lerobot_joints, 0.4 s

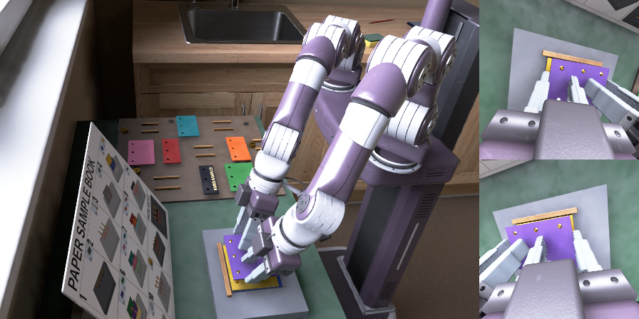R joints -55 60 8 55 -12 39 65, 435 306 875, 29 20 -94, 0 -98 -20, 46. L joints 41 13 56 73 43 39 -73, 435 392 877, 36 -26 -89, 0 -96 28, 32. Torso joints 671. Base. Camera 623 941 1555, -20 -79 -59, -98 19 8
{"right_j1.pos": -55.5, "right_j2.pos": 60.1, "right_j3.pos": 7.5, "right_j4.pos": 54.7, "right_j5.pos": -11.6, "right_j6.pos": 39.0, "right_j7.pos": 65.2, "right_grip.pos": 48, "left_j1.pos": 41.5, "left_j2.pos": 13.5, "left_j3.pos": 55.9, "left_j4.pos": 73.1, "left_j5.pos": 43.1, "left_j6.pos": 39.4, "left_j7.pos": -72.8, "left_grip.pos": 34, "t1.pos": 670.9, "forward.pos": 0.0, "left.pos": 0.0, "turn_left.pos": 0.0}

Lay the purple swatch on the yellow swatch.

{"right_j1.pos": -55.6, "right_j2.pos": 60.7, "right_j3.pos": 7.6, "right_j4.pos": 54.3, "right_j5.pos": -11.5, "right_j6.pos": 38.1, "right_j7.pos": 65.3, "right_grip.pos": 47, "left_j1.pos": 41.6, "left_j2.pos": 14.3, "left_j3.pos": 56.6, "left_j4.pos": 72.4, "left_j5.pos": 44.4, "left_j6.pos": 39.8, "left_j7.pos": -74.3, "left_grip.pos": 33, "t1.pos": 670.8, "forward.pos": 0.2, "left.pos": 0.0, "turn_left.pos": 0.0}
